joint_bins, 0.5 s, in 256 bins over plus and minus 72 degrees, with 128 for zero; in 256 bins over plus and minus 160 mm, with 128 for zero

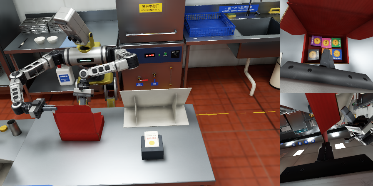R joints 87 43 -91 67 1 61 86, 568 -102 1056, 8 100 0, -100 8 0, 2. L joints 109 24 -102 112 -110 71 80, 478 16 963, 56 -14 -82, -24 -97 0, 0. Torso joints 336. Base. Camera 1526 370 1867, -79 0 -61, 3 100 -5

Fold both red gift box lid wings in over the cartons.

128 128 128 128 128 128 128 0 129 131 129 131 129 129 128 0 128 128 128 128
